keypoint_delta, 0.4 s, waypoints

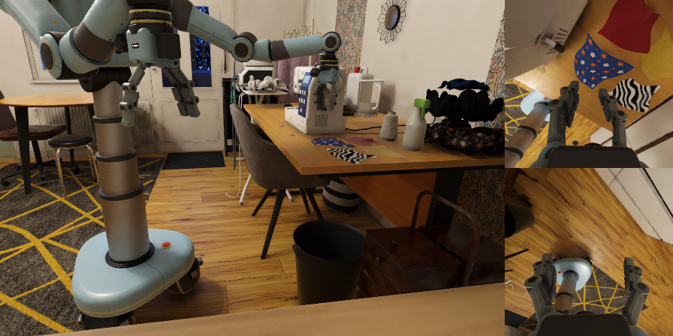R -157 97 522, 1 100 -1, -60 0 -80, 104. L 277 161 1148, -1 100 1, 69 1 -72, 36. Camera 1032, 0 33 94, 100 0 0

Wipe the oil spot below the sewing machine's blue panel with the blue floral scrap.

R501595499503500499503500499 L499586500502500501501500500
